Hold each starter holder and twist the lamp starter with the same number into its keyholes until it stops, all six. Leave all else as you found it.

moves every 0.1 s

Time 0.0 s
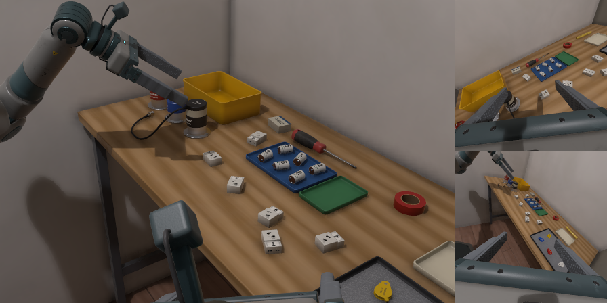C529 R507589339521553582597479489128e448609238 L474602508579559520518509402128e363622510

R499499499500500500460 L499499499500500500460
R499501503501499499460 L502501498500500500460
R500505508502498498460 L508504496501500500460
R502512520505496495500 L520510494502501501460
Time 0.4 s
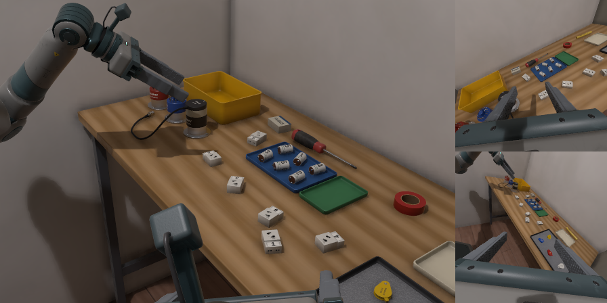C529 R507590341520552583597478490128e448610239 L475603507578559520518509402062e363622510

R505520533508493491500 L535517492502501502460
R507528545511490488500 L547523492502502502485
R508532552513489486460 L555526493501501503500e534480517
R507532555514488485460 L558527496501500503500e539474518
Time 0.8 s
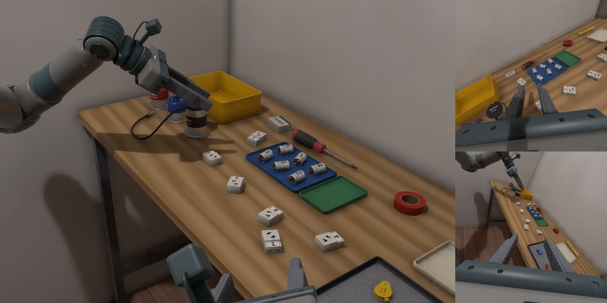C529 R509598353517541590595468497070e448622248 L489610505577560520517512402033e371618514

R506532556515489485463 L559528498499499505500e544467520
R505530555515489485500 L559528500498497506500e549462520
R504530555514489485500 L558527501496496507500e553454519
R503526549512490487500 L551524503495495507500
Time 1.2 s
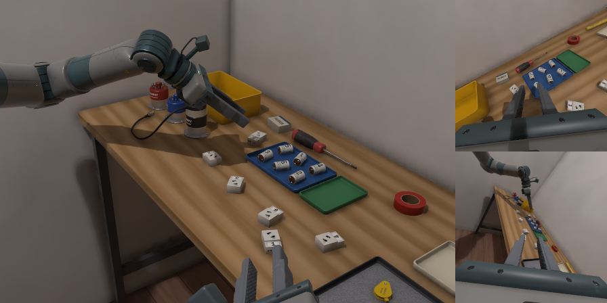C529 R512610375508521597586450504033e446636265 L512621505571567521519510402033e388606521

R502521541509492489500 L540519504495495507500
R501516533507494492500 L530515505495495506500e535463507
R500513528506495493500 L524513505495495506500e533475502
R500513531505494493500 L523513507494494507500e533502494
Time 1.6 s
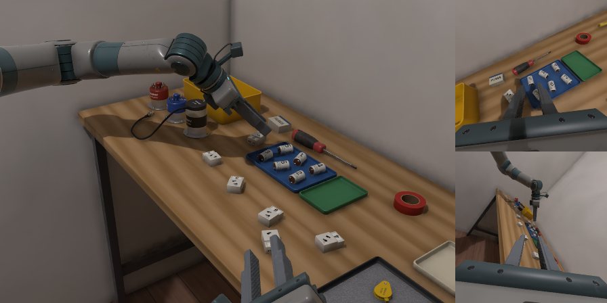C529 R513616387502511599580441505033e445642278 L523627507564574522525507403033e401592524

R500517538505493492500 L523516509492493509500e539524485
R500519546504492491500 L523519508491492510500e544533479
R496515546501493493500 L518517506492493509500e538526481
R492506539497494495500 L511512504495495507500
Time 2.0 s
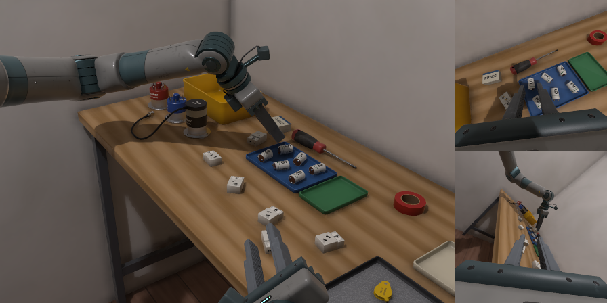C529 R513622402493508599574434510033e447643291 L531634510553583519532501405033e414600518

R487491517492497498500 L504505502497497504500
R485480496490499500500
R487476481490500501500
R490480479493500501500
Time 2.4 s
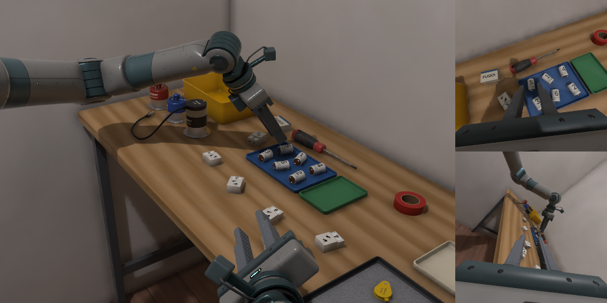C529 R509617402492518598574435518033e451639289 L531635510551584518534500406033e417601517

R494487485496500501500
hold
hold
hold
hold
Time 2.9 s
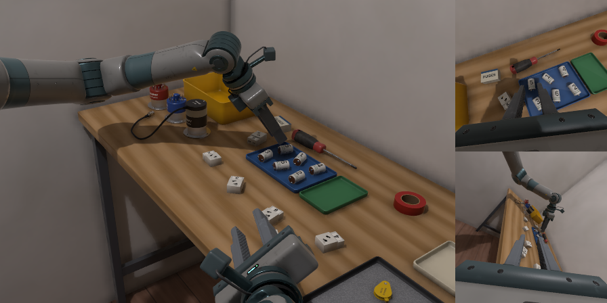C529 R508615399492521597574436520033e453637286 L531635511551584518534500406033e417601517

hold
hold
R499498499 L499498498
R498498498 L498497498
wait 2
L499498499
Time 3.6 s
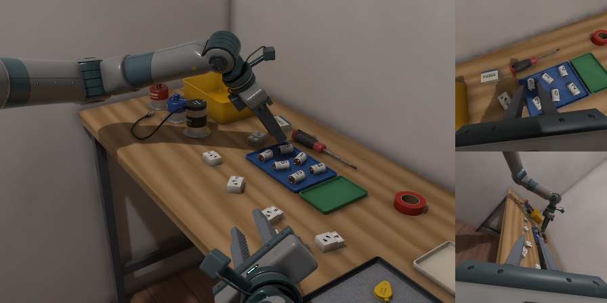C529 R507614399492521598574436520033e453637285 L531635510551584518534500406033e417601517

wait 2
L500502500
L501507500
L504514501500501500500
L505519502
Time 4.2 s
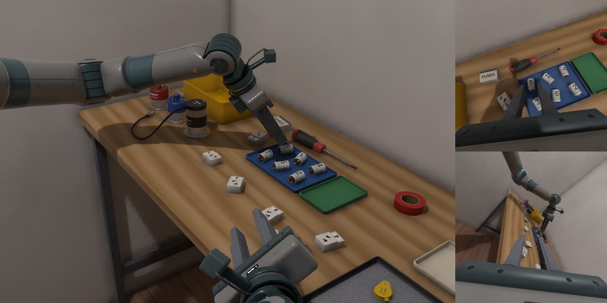C529 R507614399492521598574436520033e453637285 L532637511551584518534500406033e417602516

L505520502
L503518501501501500500
L502513501
L501508500
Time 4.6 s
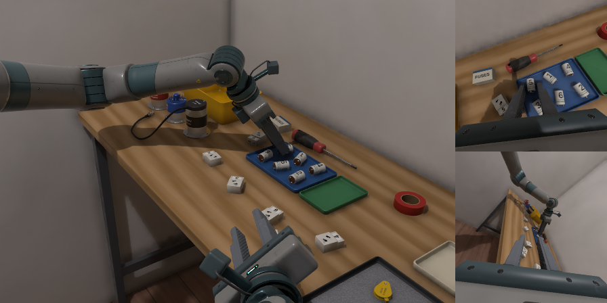C529 R508614399492521597574436520033e453637285 L534644511551584518533500406033e418605515

hold
hold
L499499499
L499499499500500500467
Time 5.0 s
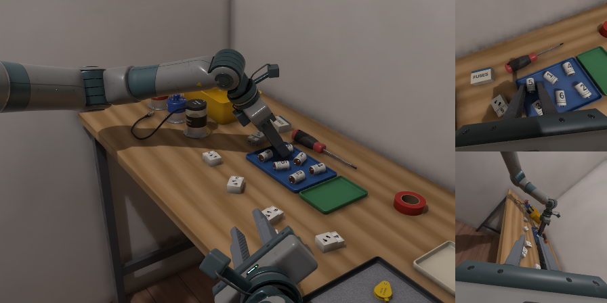C529 R507614399492521598574436520033e453637285 L534645511551584518533501406033e418606515

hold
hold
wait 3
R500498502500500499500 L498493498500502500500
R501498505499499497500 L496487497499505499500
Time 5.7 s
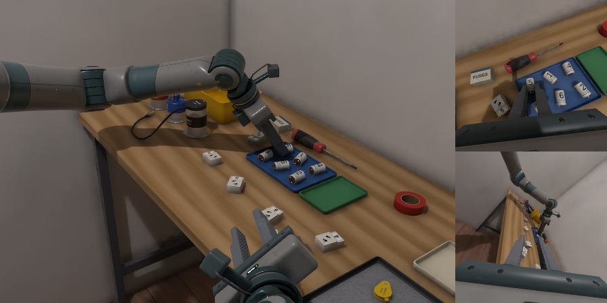C529 R508614399492521597574436520033e453637285 L534644511551584517532501405020e418605515

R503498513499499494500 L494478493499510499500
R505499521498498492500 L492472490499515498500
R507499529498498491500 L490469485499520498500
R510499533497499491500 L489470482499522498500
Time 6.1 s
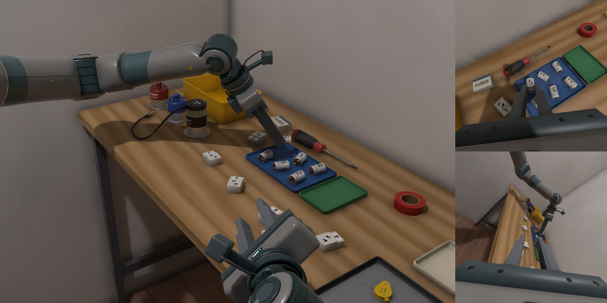C529 R509614405491523597569431523033e456634290 L532637509554583509518499402021e414599519

R510499535497499492500e513487532 L487473478499523498500
R510499535497499493500 L486475475499523498500
R510499536498499493500 L485477473499523497500
R510499536498499493500 L485479471498523497500
